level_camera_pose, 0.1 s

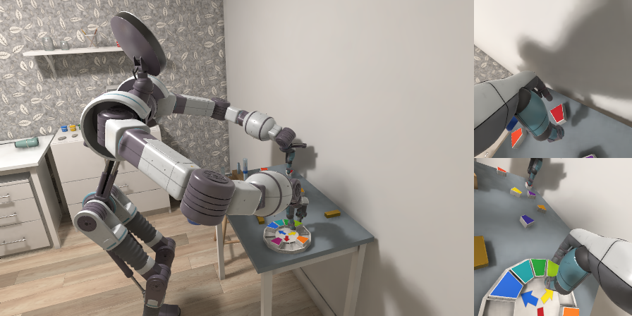R 228 788 1100, 0 100 0, 66 0 75, 21, tips 22 29 153, 22 86 154, 9 56 78. L 280 780 1626, -1 100 0, -23 0 -97, 46, tips 21 -12 153, 21 -104 155, 9 -54 93. Base. Camera 828, -1 40 92, 100 3 0
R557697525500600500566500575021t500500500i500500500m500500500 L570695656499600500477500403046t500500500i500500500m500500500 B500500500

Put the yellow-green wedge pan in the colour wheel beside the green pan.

R557697525500600500566500575006t501516496i502484496 L570695656499600500477500403047t500501500i500501500
